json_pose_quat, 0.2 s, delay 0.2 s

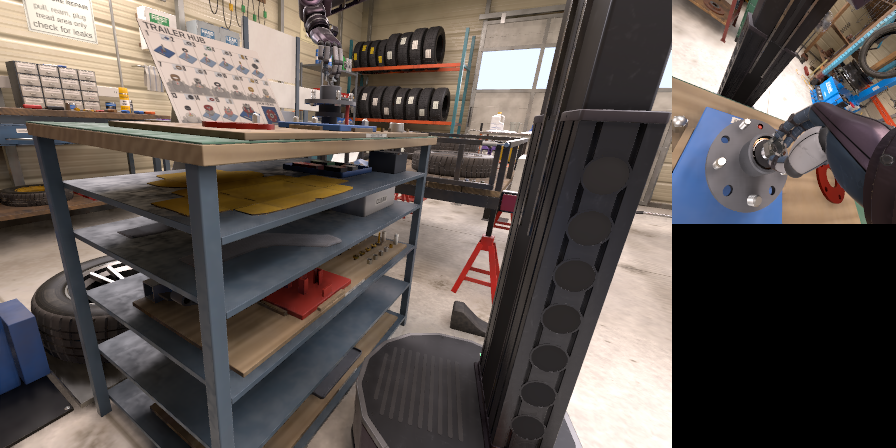R 439 -165 1013, 0 0 -100, -78 63 0, 20, tips 13 22 104, 21 56 106, 5 53 105, -9 36 47, -18 35 42. Base. Camera 131 707 891, 28 -91 -30, -95 -31 5
{"arm": {"position": [0.439, -0.165, 1.013], "rotation": [0.001, 0.431, -0.903, 0.000], "gripper": 0.020, "thumb": [0.013, 0.022, 0.104], "index": [0.021, 0.056, 0.106], "middle": [0.005, 0.053, 0.105], "ring": [-0.009, 0.036, 0.047], "little": [-0.018, 0.035, 0.042]}, "base": [0.000, 0.000, 0.000]}

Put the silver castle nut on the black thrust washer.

{"arm": {"position": [0.439, -0.165, 1.006], "rotation": [0.000, 0.387, -0.922, 0.000], "gripper": 0.005, "thumb": [0.014, 0.033, 0.101], "index": [0.019, 0.047, 0.103], "middle": [0.005, 0.050, 0.104]}}
